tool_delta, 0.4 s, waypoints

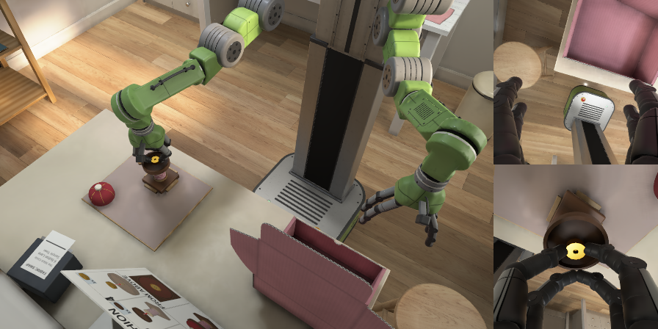R -271 862 737, 1 98 22, -100 0 4, 16, tips 18 -16 145, 18 16 146, -18 6 141, -18 -4 141. L 332 759 440, -14 99 -7, -94 -11 32, 126, tips 18 74 147, 18 -74 147, -18 -74 147, -18 74 147. Base. Camera 974, 0 78 63, 100 1 0

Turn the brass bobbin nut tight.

R501498500504500519485t501528485i500460476m500472482r500527482 L500500500 B500500500
